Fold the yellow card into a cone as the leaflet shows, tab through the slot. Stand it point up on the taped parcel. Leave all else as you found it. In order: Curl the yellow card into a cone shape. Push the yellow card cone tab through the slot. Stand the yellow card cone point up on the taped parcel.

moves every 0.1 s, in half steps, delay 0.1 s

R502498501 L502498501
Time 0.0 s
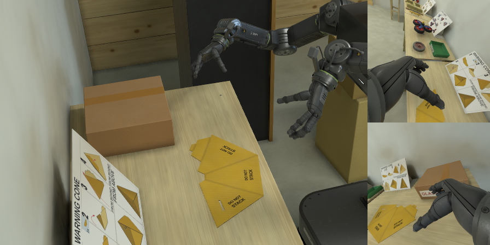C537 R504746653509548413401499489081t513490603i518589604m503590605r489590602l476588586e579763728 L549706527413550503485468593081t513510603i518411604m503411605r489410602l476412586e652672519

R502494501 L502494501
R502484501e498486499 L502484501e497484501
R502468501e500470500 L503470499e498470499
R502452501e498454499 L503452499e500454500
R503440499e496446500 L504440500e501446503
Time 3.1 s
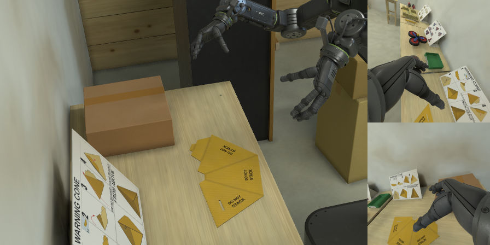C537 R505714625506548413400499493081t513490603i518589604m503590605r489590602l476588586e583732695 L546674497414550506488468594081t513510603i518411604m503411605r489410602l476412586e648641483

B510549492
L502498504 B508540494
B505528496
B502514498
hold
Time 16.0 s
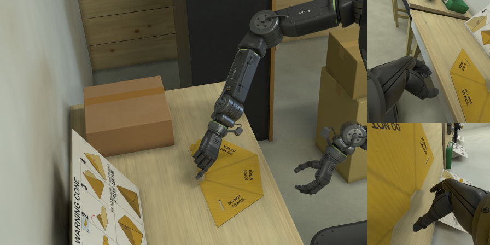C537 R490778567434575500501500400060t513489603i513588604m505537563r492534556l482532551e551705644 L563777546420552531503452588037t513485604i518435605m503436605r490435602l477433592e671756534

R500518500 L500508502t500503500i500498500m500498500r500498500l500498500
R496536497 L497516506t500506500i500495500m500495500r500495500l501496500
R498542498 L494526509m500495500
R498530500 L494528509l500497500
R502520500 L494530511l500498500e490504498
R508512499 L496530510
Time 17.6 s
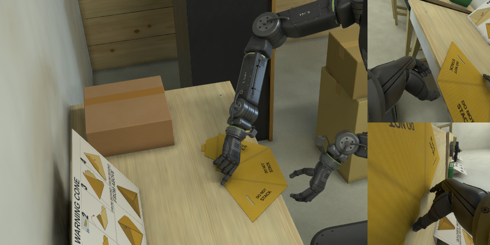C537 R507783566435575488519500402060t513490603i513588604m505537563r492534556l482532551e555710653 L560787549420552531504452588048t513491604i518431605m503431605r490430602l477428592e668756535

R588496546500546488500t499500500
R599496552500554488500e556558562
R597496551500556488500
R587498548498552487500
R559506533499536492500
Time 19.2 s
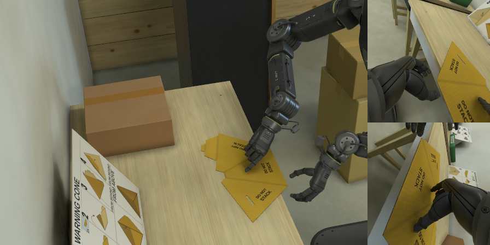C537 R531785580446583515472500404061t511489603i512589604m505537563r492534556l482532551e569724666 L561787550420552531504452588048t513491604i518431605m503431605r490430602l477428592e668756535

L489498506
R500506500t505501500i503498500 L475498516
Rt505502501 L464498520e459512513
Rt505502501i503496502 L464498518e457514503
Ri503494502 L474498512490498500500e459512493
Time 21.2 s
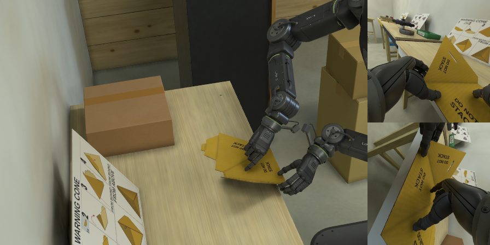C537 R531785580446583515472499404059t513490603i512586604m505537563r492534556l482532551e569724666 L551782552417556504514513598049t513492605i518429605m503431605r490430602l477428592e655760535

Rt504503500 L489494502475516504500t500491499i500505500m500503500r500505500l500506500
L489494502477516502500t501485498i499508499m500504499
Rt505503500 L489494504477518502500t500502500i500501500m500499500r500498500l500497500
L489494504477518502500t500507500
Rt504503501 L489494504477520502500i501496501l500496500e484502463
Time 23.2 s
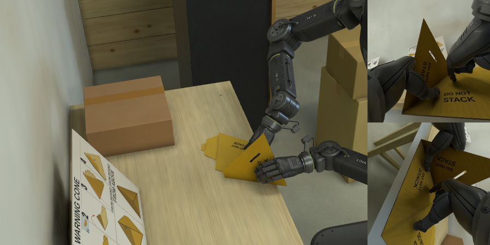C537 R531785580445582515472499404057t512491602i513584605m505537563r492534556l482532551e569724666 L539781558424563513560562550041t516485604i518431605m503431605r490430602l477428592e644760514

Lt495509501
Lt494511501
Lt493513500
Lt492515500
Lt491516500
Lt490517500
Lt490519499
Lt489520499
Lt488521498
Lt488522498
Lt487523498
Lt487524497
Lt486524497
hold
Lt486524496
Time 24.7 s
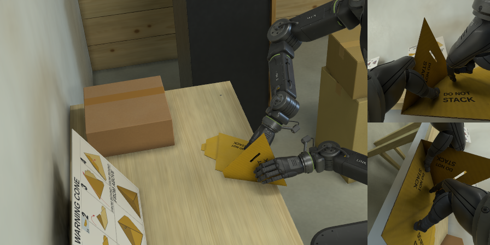C537 R531785580445582515472499404057t512491602i513584605m505537563r492534556l482532551e569724666 L539780558423563514560562550043t515486604i518430605m503431605r490430602l477428592e643760515

Lt485524495
R500506502t502510504i502489503
R505486507t501516503i500488501 Lt485523496
R510466514503498496500t501518502i500487500 Lt485520496
R520462524503488496500t500511500i499493499 Lt485517496
R531474532501478492500t499507499i499495499 Lt486515496
R544488540502470490500t499509500i499491500 Lt486514497
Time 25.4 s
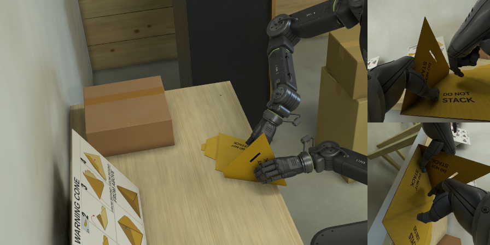C537 R535779584447584513478501403033t513508605i513571606m505537563r492534556l482532551e569720671 L539781558424563514560562550043t514486602i518430605m503431605r490430602l477428592e643760515

R549492545502464488500t500510500i500489500e514446557
R553494546504462489500t500504500i500496500l500500499e515442555 Lt486514498
R553494546504460489500t501518496i502482496m500500498r500500498l500500498e514438551
R551494543504464489500t500502500i500496500m501500500r500500499l500500499
R546494538502468488500t501507498i501491498
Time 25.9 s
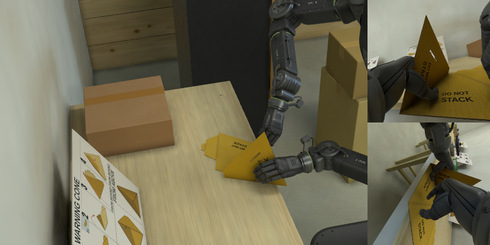C537 R546778593451587501505504400008t513525603i513554604m505537561r492534555l482533549e573708683 L539781558424563514561562550043t514486602i518430605m503431605r490430602l477428592e643760515

R530496525501478492500t499495501i499505501m500500501r500500501l500500501
Rt500497501
hold
hold
hold
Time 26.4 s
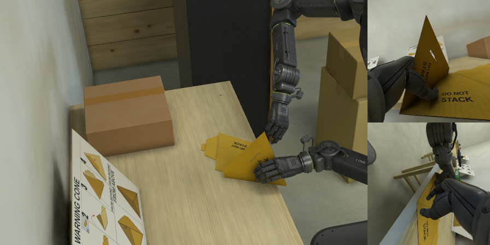C537 R550778597454589496515504401015t513520605i513558605m505537562r492534556l482533550e574704686 L538781558424563514561562550043t514486602i518430605m503431605r490430602l477428592e643760515

hold
hold
R501502496
R499502496
Lt486514498
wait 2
R500512500474500496500t500498499i500503500
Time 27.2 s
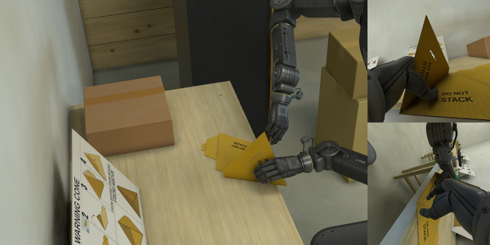C537 R550778596454589496515504401015t513520605i513558605m505537562r492534556l482533550e574704686 L538781558424563514561562550043t514486601i518430605m503431605r490430602l477428592e643760515

R497524504446500493500t500494499i500506500
R497532508426500493500t500494500
R496532511421502497500t500496500
R494530509439502500500
R489526504461504501500
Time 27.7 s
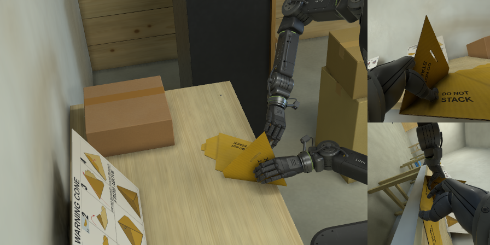C537 R549783596458580457514459410024t513514604i513564605m505537562r492534556l482533550e588716691 L538781558424563514561562550043t513486601i518430605m503431605r490430602l477428592e643760515

R479518490
R473510481
R475504481502500500500
R481502482508500499500
R491500484526498500500
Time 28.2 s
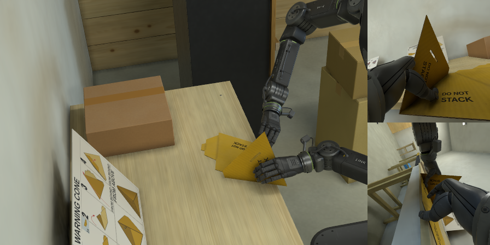C537 R544786594457577453513454412024t513514604i513564605m505537562r492534556l482533550e587720688 L538781558424563514561562550043t513486601i518430605m503431605r490430602l477428592e643760515

R497500483545496500500
R499498484557498502500
R498498487560498502500
R500496490558500504500t499503500
R501498494554500505500t499507500i502496500
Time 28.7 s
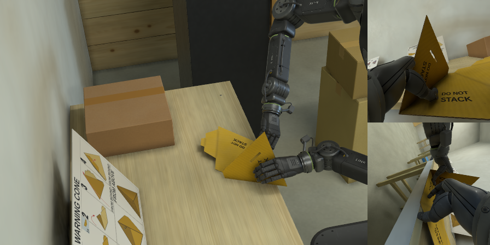C537 R544785592456588483515488402029t515510605i511566605m505537562r492534556l482533550e572708682 L538781558424563514560562550042t512485601i518430605m503431605r490430602l477428592e643760515

R501498494552500507500t498514498i502488499m500500498r500500498l500501498 Lt488515499
R499500494550500507500t499523496i504480497m500500497l501500498
R497502495549500508500t499531492i505471493r500500497
R494504497545498508500t499527493i505473493m500500497l501500498 Lt489515499
R502496498532498505500t498519495i502486496m500500497r500500498
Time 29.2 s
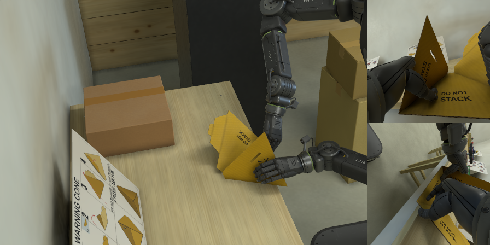C537 R543784592451586513514523404003t516526602i515545601m505537559r492534553l483533548e561701671 L538781558424563513560562550041t510483601i518430605m503431605r490430602l477428592e643760515

R514482502t498508498i499500501r500500498l500500498 Lt492517500
R529476509t499502500i499504502m500500497r500500498l500500498 Lt493517500
R538472515t499497502i499506503r500500498 Lt494517500
R540460517t498490503i498513504m500500502r500500502l500500502
R525452519500502500500t499485502i499516503r500499503 Lt495518500
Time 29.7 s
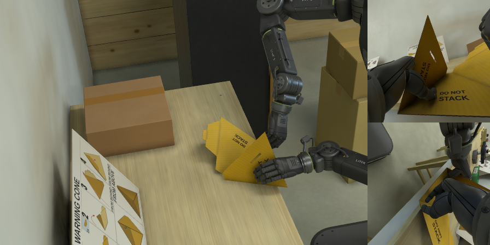C537 R549779594450584519515530406006t513526604i514552604m505537556r492533551l482533546e561698672 L538781558424564513561562550040t511483601i518430605m503431605r490430602l477428592e643760515

R491454517499516494500i499513501 Lt495518500
R457464513496532485500t500493500m500500502 Lt496518500
R429472512494546477500m500500504r500500501l500500502 Lt496518500
R414474514490554474500 Lt497518500
R406472516491558472500 Lt497518500
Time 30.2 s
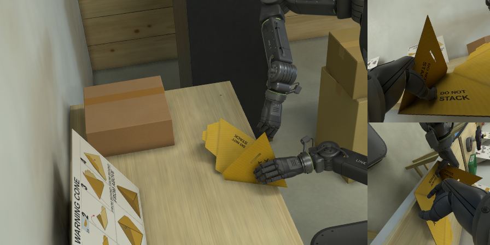C537 R541771598465590526495526404024t513514605i513564605m505536561r492533554l482533549e562692675 L539781557424564513561562550041t511484601i518430605m503431605r490430602l477428592e643760515

R402470517491560472500r499501501 Lt498518500
R399468519491562470500
R397468521489564470500 Lt498518500
R397468521489566470500 Lt498518500
R399470521489564472500 Lt499518500
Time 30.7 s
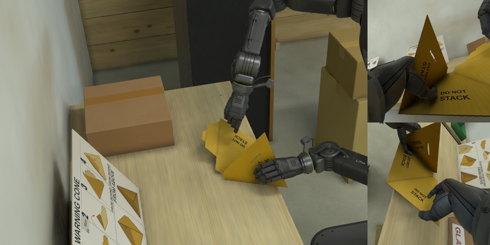C537 R519765602500596527456525414024t513514605i513565605m505537562r491533555l482533550e559688672 L539781557424564513561562550041t512484601i518430605m503431605r490430602l477428592e643760514

R403472520491562472500e478494464
R407474520492558474500
R415476520492554476500 Lt499518500
R426478518494546479500 Lt499518500
R451486512494532487500
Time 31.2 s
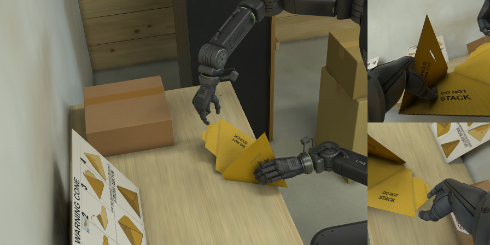C537 R500759606530594514429532437024t513514605i513565605m505537562r491533555l482533550e555688664 L538781557424564513561562549041t513484601i518430605m503431605r490430602l477428592e644761514

R477494506
R495500503500504500500 Lt499518500
hold
Lt500518500
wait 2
R500500502
hold
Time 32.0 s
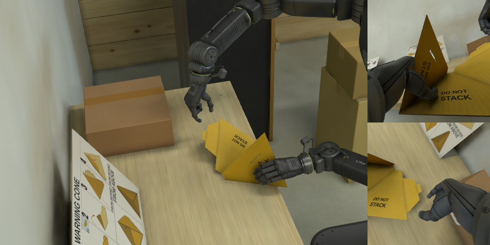C537 R498758607533594511426533442024t513514605i513565605m505537562r491533555l482533550e554689663 L538781557424564513561562549041t514484601i518430605m503431605r490430602l477428592e644761514

hold
R502500502
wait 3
R501510480500508500500
R501520462500518500500
R501528445500524500500
R501530445500522502500
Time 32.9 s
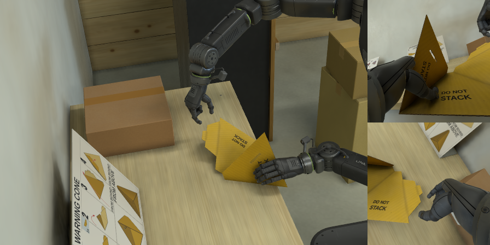C537 R498760603534594509422533446024t513514605i513565605m505537562r491533555l482533550e553690659 L538781557424564513561562549042t515485601i518430605m503431605r490430602l477428592e644761514

R497532469500512500500e488510465
R491536494500500500500
R487540514500492498500 Lt497517500
R486548520500486500500
R486550520500484500500
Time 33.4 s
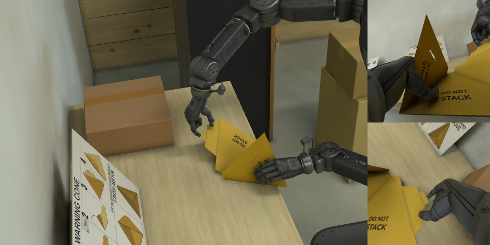C537 R496768599535593508421534450024t513514605i513565605m505537562r491533555l482533550e552694654 L538781557424564514561562550042t515485601i518430605m503431605r490430602l477428592e644760514

R489552516500484500500 Lt496517500
R492554513500486502500
R496552510500486502500
R503536509500488502500 Lt495517500
R509518506
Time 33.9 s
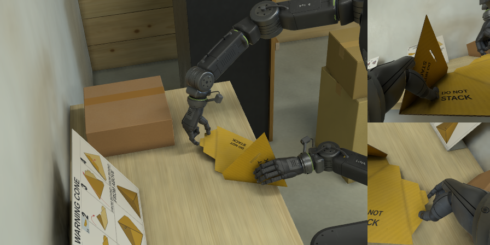C537 R494780603534593512427534441024t513514605i513565605m505537562r491533555l482533550e552702650 L538781557424564514561562550042t515485601i518430605m503431605r490430602l477428592e644760514

R512506502500494500500
R514502500500492500500 Lt494516500
R511502498500490502500
R506504499495490505500
R506508501487488516500
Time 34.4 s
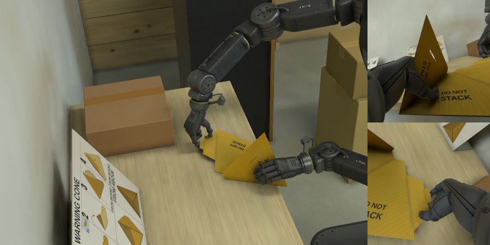C537 R496781603532594514430533436025t513514605i512566605m505537562r491533555l482533550e553703652 L538781557424564514561562550042t515485601i518430605m503431605r490430602l477428592e644760514

R506512501476486524500 Lt494516500
R508518503466486535500i501498501e532522564 Lt493516500
R508520503461488536500
R510514504469484529500
R510510502481476517500i502497500
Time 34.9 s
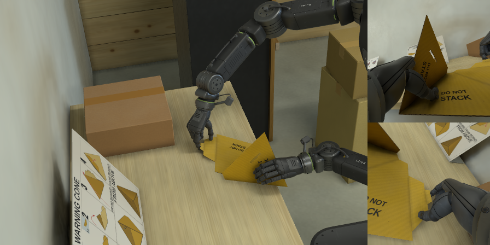C537 R496784603511599496433505426026t513513605i512566606m505537562r491533555l482533550e559707664 L538781558424564514561562550042t514485601i518430605m503431605r490430602l477428592e643760514

R510506502488468510500t499502500
R508506501490464508500
R510508500491462507500 Lt493517500
R510508500495462503500t497501500
R509510497502464500500
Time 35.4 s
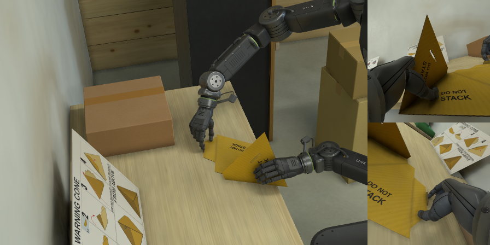C537 R498784603505599490453494412024t515515604i513565606m505537562r491533555l482533550e561713664 L539781558424564514561562550042t514485601i518430605m503431605r490430602l477428592e643760515

R509512497509468497500t495500500i501497499
R507512497513474496500
R505512497513478496500t494499500 Lt492516500
R504512499511482498500
R506510499506484499500t500499500
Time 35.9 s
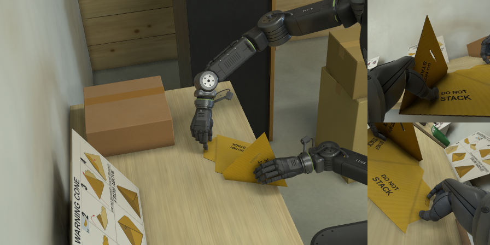C537 R499784603508600498471500404023t510515604i512564604m505537562r491533555l482533550e559713659 L539781558424563514561562550042t514485601i518430605m503431605r490430602l477428592e643760515

R508506499t502499500i501499501
R508498499t503499500
R506486499i502499501
R504470503
R504454511i501500501e498468526
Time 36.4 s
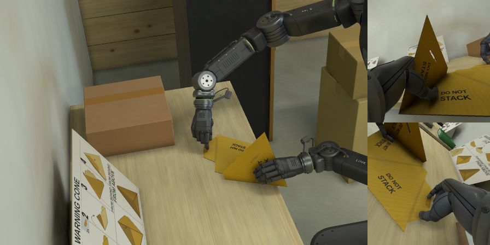C537 R499783603508600500477502403023t512514604i513563605m505537562r491533555l482533550e559712660 L539781558424564514561562550042t514485602i518430605m503431605r490430602l477428592e643760515

R507450519500502500500i500501500
R508464526492516499500i499501500
R508482526482534499500
R510494526474550500500i499501500
R512500526469558501500
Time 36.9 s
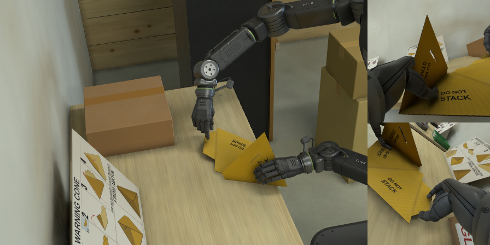C537 R501775607508599493465496406024t512514604i513564605m505537562r491533555l482533550e563708671 L538781558424564514561562550042t514485602i518430605m503431605r490430602l477428592e643760515

R513500529465564500500
R516502527465564500500e552498564 Lt492517499
R514502525470558499500e540492550
R513502520474548500500e528482537
R512502514478542500500
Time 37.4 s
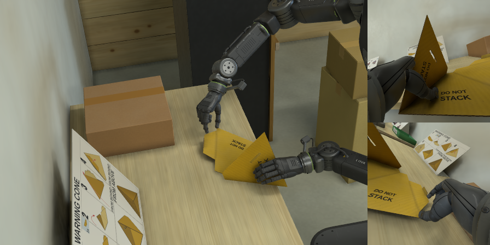C537 R503775612499595468428477435024t512514604i513564605m505537562r491533555l482533550e573707683 L538781558424564514561562550042t514485601i518430605m503431605r490430602l477428592e643760515

R512502510478540500500
R514500513478540500500 Lt492516500
R513500518478544500500
R512502524478548500500
R514504527476554500500e512502512
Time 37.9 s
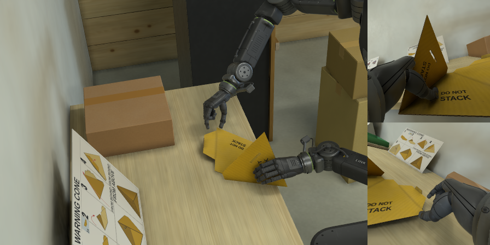C537 R505775615486588454412468466024t512514604i513564605m505537562r491533555l482533550e569695684 L538781558424564514561562550042t514485601i518430605m503431605r490430602l477428592e643760515

R516504525472558499500e516516513
R516504523472558499500e520526514
R513512517478548500500e517536507
R508534510486530500500
R504546503494512501500
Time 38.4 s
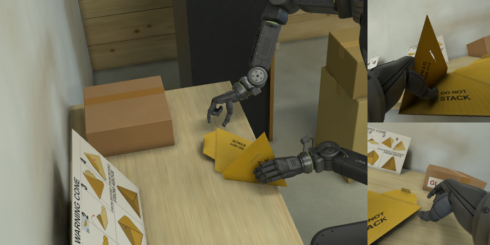C537 R508776620466578448407466510024t512514604i513564605m505537562r491533555l482533550e573701686 L538781558424564514561562550042t514484601i518430605m503431605r490430602l477428592e643760515

R500536498
hold
hold
hold
hold
hold
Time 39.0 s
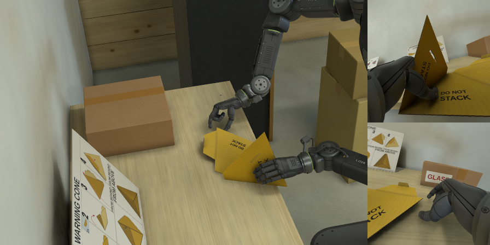C537 R508781620464577447407466513024t512514604i513564605m505537562r491533555l482533550e573704684 L538781558424564514561562550042t514485601i518430605m503431605r490430602l477428592e643760515

hold
R500498498
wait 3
R492500488
R486502477
R483502471
R485500471
R490494478
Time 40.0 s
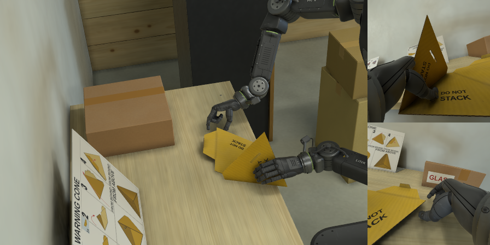C537 R505782616464577447407466513024t512514604i513564605m505537562r491533555l482533550e570705681 L538781558424564514561562550042t514485601i518430605m503431605r490430602l477428592e643760515

R493484485
R500462486501496504500 L500512498502496500500
R507440485502492511500 L501512496504494499500
R517418474504488515500 L501514496506492499500
R524408468503486517500 L501514496507492497500
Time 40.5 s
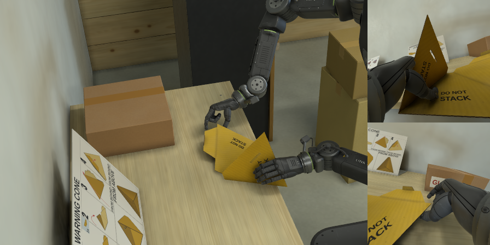C537 R505774613463576447408462510024t512514604i513564605m505537562r491533555l482533550e570701683 L538781558424564514560561552042t514485601i518430605m503431605r490430602l477428592e644760516

R531406452504482515500e507462517 L501514496507492497500
R536412443504478513500e500458510 L501514496507492497500
R541424430507470507500e492462499 L501514496506492499500
R542436424510462504500e489464494 L501514496506492499500
R535458427508456499500e489472494 L501514496
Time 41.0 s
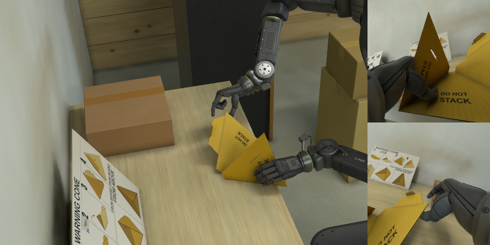C537 R512756601465575444412454494024t512514604i513564605m505537562r491533555l482533550e570693685 L539781557425564513558556558042t514484601i518430605m503431605r490430602l477428592e644760518

R527476440503454494500e489480492
R519488448499454492500t501501500e492496490
R516492452499454492500 Lt491517499
R518496452507456495500
R520500455514458500500
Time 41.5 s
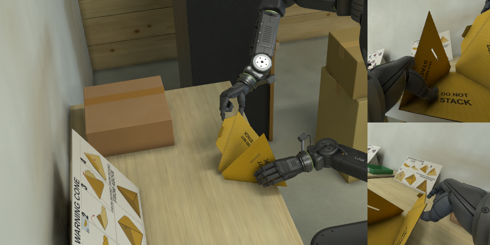C537 R518751589488577438418457463024t512514604i513564605m505537562r491533555l482533550e568691683 L539781557425564513558555560042t514485601i518430605m503431605r490430602l477428592e644760518

R520500453518460503500 Lt490516500
R520502453519462505500
R518504456519464505500
R517506462519466505500
R514508468519468505500 L500514498498498500500
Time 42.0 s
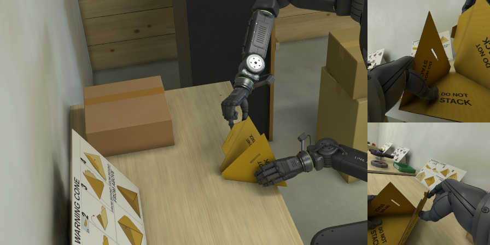C537 R523752579503585448434462435024t513514604i512564605m505537562r491533555l482533550e561687675 L539781557425564513558555560042t514484601i518430605m503431605r490430602l477428592e644760518

R516508468519470505500
R516508468519470505500
R514508468519470505500
R511508473513466506500 Lt489516499
R508508479507462509500
